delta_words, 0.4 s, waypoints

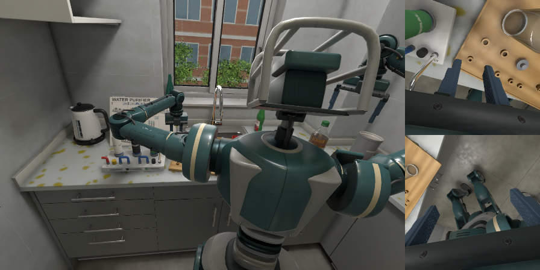R 522 227 603, 0 100 0, 74 0 -67, 110. L -105 514 877, -1 100 0, 98 1 21, 34. Base. Camera 686, 3 50 87, 100 -7 0

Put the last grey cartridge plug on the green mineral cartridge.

R right 0 L right 143 down 70 away 4 cw 5 tipright 1 B500500500
